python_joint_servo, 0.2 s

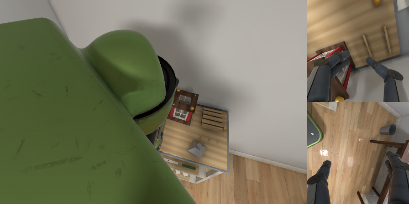R joints 21 -21 111 0 -105 0, 340 -316 110, 40 -15 -90, 85 -31 43, 126, tips 0 -75 146, 12 74 147, -12 74 147. L joints 49 7 96 -33 -85 -118, 335 603 191, 2 -3 -100, -39 92 -4, 38, tips 0 28 145, 12 -27 147, -12 -26 146. Torso joints 842. Base. Head 68 55. Camera 59 69 998, 22 54 -82, 93 -38 0
right.servo_j([0.358, -0.363, 1.934, 0.000, -1.828, -0.007])
right.gripper.move(0.126)
right.move_thumb(0.000, -0.075, 0.146)
right.move_index(0.012, 0.074, 0.147)
right.move_middle(-0.012, 0.074, 0.147)
left.servo_j([0.864, 0.122, 1.677, -0.581, -1.477, -2.065])
left.gripper.move(0.038)
left.move_thumb(0.000, 0.028, 0.145)
left.move_index(0.012, -0.027, 0.147)
left.move_middle(-0.012, -0.026, 0.146)
torso.move(0.842)
base.move(0.000, 0.000, 0.000)
head.move(1.181, 0.952)

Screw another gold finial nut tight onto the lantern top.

left.servo_j([0.960, 0.027, 1.698, -0.614, -1.469, -1.948])
left.move_thumb(0.000, 0.029, 0.145)
left.move_index(0.012, -0.026, 0.146)
